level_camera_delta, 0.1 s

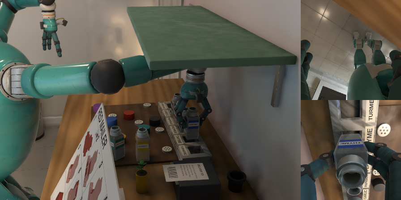R 139 511 1000, -2 100 1, -99 -1 -16, 35, tips 0 -26 145, 12 26 146, -12 26 146. L -446 398 1498, 0 100 0, 60 0 -80, 126, tips 0 75 145, 12 -74 147, -12 -74 147. Base. Camera 617, 0 40 92, 100 0 0

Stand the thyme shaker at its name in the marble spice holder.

R499518498500501499485t500533485i500473490m500473490 L500500500 B500500500
